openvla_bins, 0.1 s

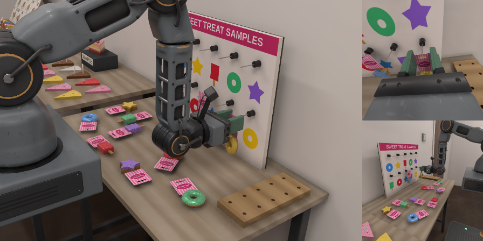R 132 -1 992, 82 -23 52, 57 37 -73, 33. Camera 571, 3 -90 -43

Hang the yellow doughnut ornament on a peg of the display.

129 128 129 128 128 128 78
